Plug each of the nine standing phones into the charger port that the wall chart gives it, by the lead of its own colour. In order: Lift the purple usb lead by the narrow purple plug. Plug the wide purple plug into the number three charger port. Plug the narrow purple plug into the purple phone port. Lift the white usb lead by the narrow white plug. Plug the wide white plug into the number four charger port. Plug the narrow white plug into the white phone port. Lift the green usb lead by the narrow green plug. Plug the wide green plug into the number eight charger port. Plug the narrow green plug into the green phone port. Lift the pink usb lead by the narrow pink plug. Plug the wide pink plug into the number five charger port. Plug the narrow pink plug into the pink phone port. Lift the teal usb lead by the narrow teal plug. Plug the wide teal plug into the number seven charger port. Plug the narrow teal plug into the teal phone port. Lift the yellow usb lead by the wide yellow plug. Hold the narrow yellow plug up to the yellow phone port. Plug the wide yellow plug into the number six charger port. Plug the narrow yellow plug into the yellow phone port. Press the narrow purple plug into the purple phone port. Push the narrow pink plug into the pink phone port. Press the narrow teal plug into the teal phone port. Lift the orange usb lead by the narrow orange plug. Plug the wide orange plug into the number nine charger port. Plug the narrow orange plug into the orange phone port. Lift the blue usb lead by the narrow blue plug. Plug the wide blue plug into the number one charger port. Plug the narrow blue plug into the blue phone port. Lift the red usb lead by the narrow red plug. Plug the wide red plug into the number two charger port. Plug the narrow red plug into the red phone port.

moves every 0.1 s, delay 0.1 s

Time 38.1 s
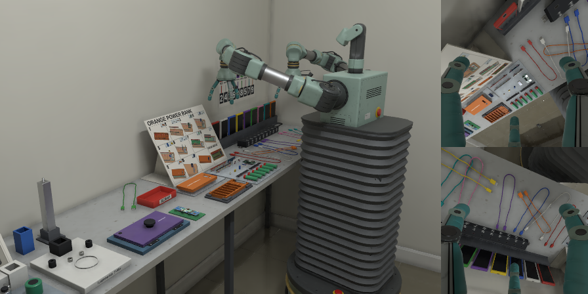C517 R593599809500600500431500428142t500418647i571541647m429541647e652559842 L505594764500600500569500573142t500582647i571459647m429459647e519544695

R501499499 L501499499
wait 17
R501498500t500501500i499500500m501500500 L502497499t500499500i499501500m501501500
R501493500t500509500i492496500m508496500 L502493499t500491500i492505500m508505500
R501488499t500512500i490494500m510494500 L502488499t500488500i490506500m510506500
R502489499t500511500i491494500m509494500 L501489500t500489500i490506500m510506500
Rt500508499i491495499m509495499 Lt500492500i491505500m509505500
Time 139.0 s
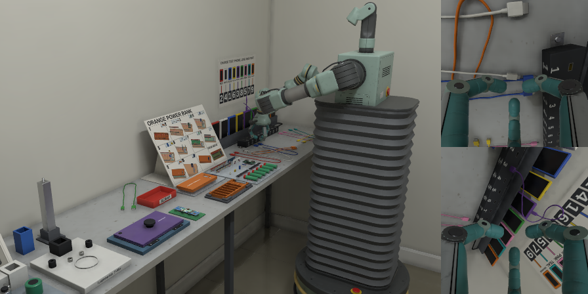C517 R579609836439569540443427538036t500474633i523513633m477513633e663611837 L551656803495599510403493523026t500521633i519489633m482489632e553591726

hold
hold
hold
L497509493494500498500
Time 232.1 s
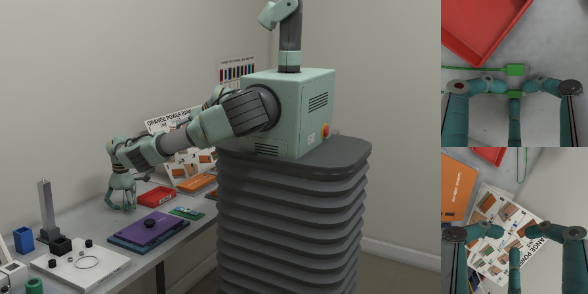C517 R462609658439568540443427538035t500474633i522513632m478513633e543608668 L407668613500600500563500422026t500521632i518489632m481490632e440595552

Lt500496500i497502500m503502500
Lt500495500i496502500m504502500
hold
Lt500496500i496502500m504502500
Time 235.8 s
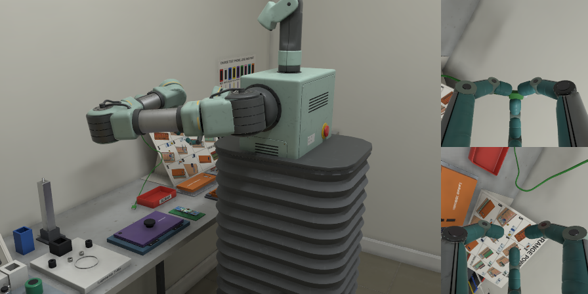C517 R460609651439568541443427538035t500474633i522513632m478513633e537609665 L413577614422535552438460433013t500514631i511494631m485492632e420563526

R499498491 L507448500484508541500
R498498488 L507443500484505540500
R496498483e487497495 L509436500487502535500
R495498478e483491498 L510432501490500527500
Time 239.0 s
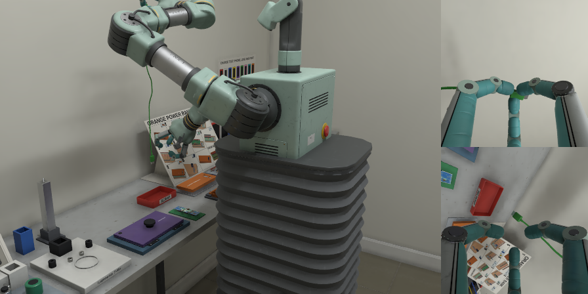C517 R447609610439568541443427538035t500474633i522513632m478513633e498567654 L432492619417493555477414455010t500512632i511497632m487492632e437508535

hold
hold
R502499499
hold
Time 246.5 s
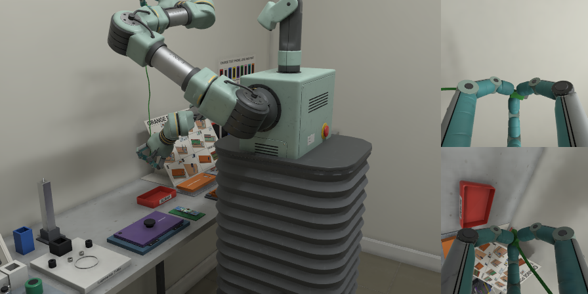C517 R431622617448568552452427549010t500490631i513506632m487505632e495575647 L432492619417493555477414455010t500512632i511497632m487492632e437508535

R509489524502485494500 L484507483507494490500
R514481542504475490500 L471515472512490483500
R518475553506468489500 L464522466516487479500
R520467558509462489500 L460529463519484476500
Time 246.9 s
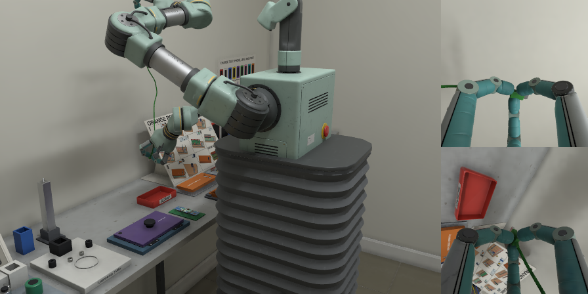C517 R434618626445571544438430536010t500490631i513506632m487505632e507571662 L425496613412500548470422445010t500512632i511497632m487492632e434510530

R520461557512460491500 L460534463522483476500t500493496i490503494m512508493
R518455552516459493500 L464539466524482477500t500492495i489504493m513508492
R516451546518459495500 L467544469525482478500t500491494i488504491m514509490
R513446540521461498500 L471550473526481479500i487505490m515510489
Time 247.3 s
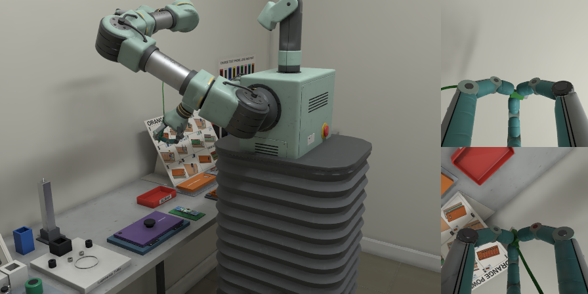C517 R440605646436572526424436492010t500490631i513506632m487505632e531562680 L411509601406515532465450421010t500512632i511497632m488492632e431512521

R512440536524463502500 L474556476527481480500
R510436532527466506500 L477561479526481482500m515510490
R510432529529468510500 L480565481526481483500
R508431523532472512500 L483567484526481485500
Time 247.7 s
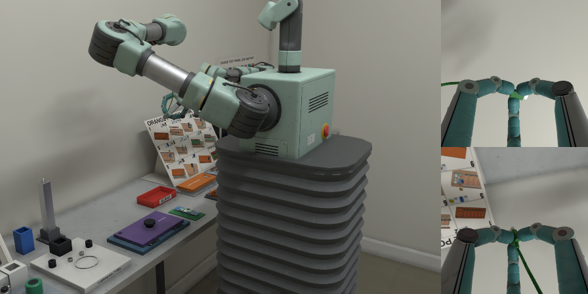C517 R444584658425565515440444443010t500490631i513506632m487505632e549554687 L401529592406530518477485404009t500512632i511497632m488492632e428516517

R507430518535476513500t500513490i477489480m524490480 L487568487527482488500e488528502
R504431510537480513500 L493568493528484490500e488532506
R502433503539483513500 L498567497529485492500e488535509
R500435495541487512500 L504565501530486492500e490535512
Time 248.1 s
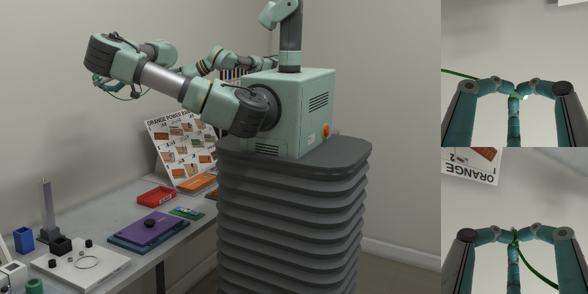C517 R445560665413546515468468411010t500490631i513506632m487505632e557548688 L397554589409539510498519402009t500512632i511498632m488491632e424525518

R498434489542491512500t500515488i476488479m524488479 L509564505530488492500
R496435484542495512500 L513563509531489492500
R494437480542497512500 L516562512531490493500
R492441477542500511500 L518558514531491492500
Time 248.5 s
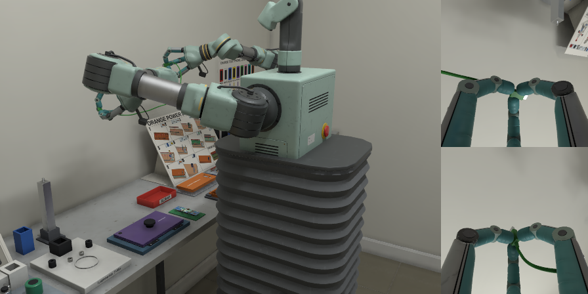C517 R444537662406524523480513403010t500490631i513505632m487505632e554541687 L399577591411544511515552416009t500512632i511498632m488491632e422537524

R492445475543502510500 L520555516531491492500
R491450473543504509500 L522549517532491492500
R491454471543507507500e468476485 L524545518532491492500
R490459467542510505500e462472479 L526540520533493492500
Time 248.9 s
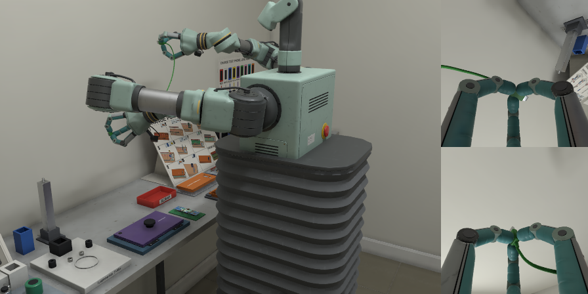C517 R441517654405499531474558423010t500490631i513505632m487505632e544533683 L406597597414547519530577443008t500512632i511499631m489491632e421551530

R489462463541513504500 L529537523534494492500
R487465458541516502500 L533534526536496492500e508560511
R485468455540518500500 L535532528536497492500e514576507
R484471451539521499500 L538529530537498492500e520585502
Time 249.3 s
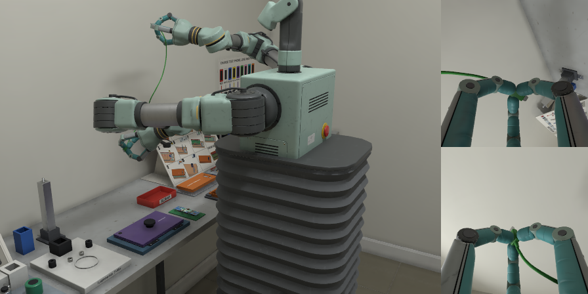C517 R436504642411477540463586465010t500490631i513505632m487505632e528522672 L416610607417545532541589481008t500512632i511499631m489491632e424572534

R484474449536523498500 L538525530536499492500e526582501
R487480453531521498500 L535519527532500493500e526565501
R490486463523517498500 L528512521525501495500t500490494i487504492e522546501
R495492478514511499500 L519505514515502497500t500495496i492501495m509507493e513525501
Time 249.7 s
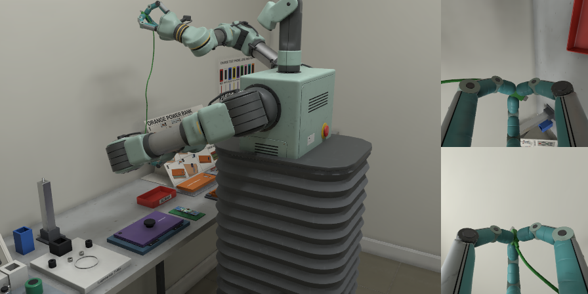C517 R431495625422461549463592513010t500490631i513505632m487505632e512513655 L429619617420537548550584518008t500512632i511499631m489491632e433597535

R499495490 L510502507507501499500t500505499i503495499m498501498e505510500
Lt500513501i511490501m490496500e500501500
Lt500514500i513489501m488496500
Lt500512501i512489502m488495501
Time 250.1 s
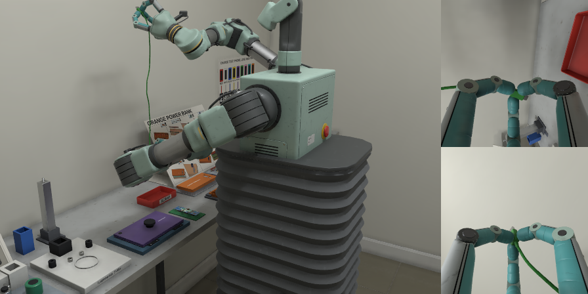C517 R430494622425457550465590524010t500490631i513505632m487505632e509513652 L432620620422534552552581525020t500519632i515494631m485490632e435600535

Lt500505500i505495501m494498501
Lt500501500m498499500
Lt500499500m501500500
Li499500500
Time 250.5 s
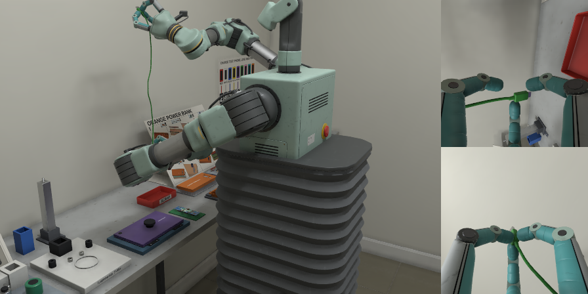C517 R430494622425457550465591524010t500490631i513505632m487505632e509513652 L432620620422534552552581525037t500527633i523487633m477487632e435600535

hold
hold
hold
hold
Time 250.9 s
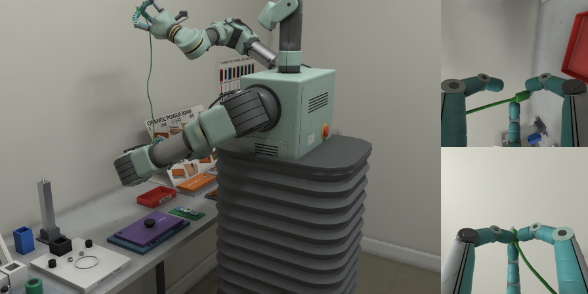C517 R430494622425458550465591523010t500490631i513505632m487505632e509513652 L432620620422534552552581525036t500526633i523487632m478487632e435600535

L501498500
hold
hold
L501499500
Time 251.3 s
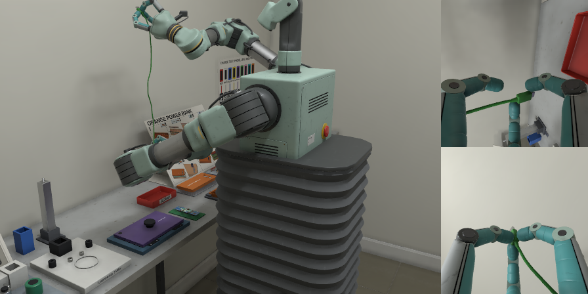C517 R430494622425458550465591523010t500490631i513505632m487505632e509513652 L432620620422534552552581525036t500526633i523487632m478487632e435600535

hold
hold
L506498497
L512496493e506512496
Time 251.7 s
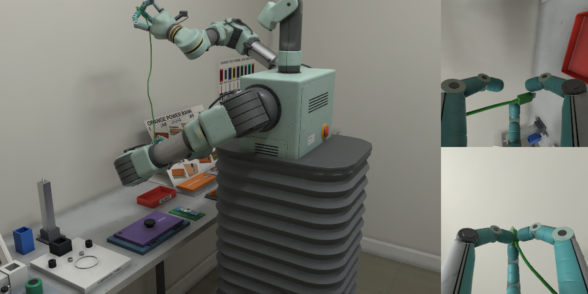C517 R430494622425458550465591523010t500490631i513505632m487505632e509513652 L432620620422534552552581525036t500526633i523487632m478487632e435600535

L520492487496502499500
L525487484490504499500
L524482485480507498500
L519480488473510497500e508506511
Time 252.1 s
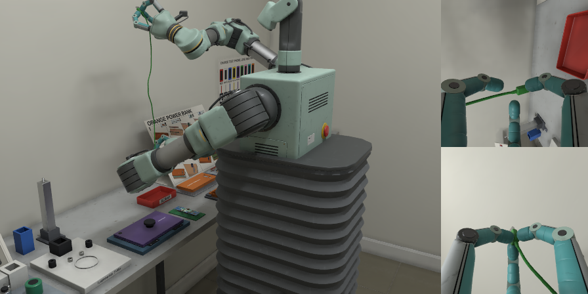C517 R430494622425458550465591523010t500490631i513505632m487505632e509513652 L438617616424539552554582518036t500526633i522487632m478487632e439606534

L512481492474511497500e506501513
L508485495478510497500e506501513
L507487497482509497500e503497513
L506488498483509497500e483466513
